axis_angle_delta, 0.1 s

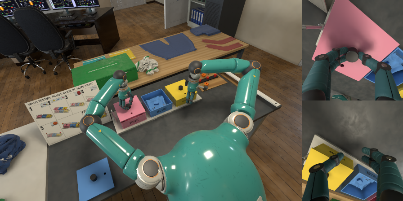R 403 -205 143, -1 0 -100, -60 80 1, 44, tips 0 -31 145, 12 30 147, -12 30 146. L 574 165 128, 0 0 -100, 50 -87 0, 22, tips 0 20 145, 12 -19 147, -12 -19 146. Base. Camera -130 270 850, 66 -25 -71, -44 -90 -9

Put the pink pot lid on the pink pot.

right position: 0.0 0.0 0.0; gripper: 4.4; thumb: 0.0 0.0 0.0; index: 0.0 0.1 0.0; middle: 0.0 0.1 0.0
left position: 0.0 0.0 -0.7; rotation: -0.02 0.06 1.00 0.4; gripper: 0.8; thumb: 0.0 -2.1 -0.9; index: 0.0 1.7 -0.6; middle: 0.0 1.6 -0.6
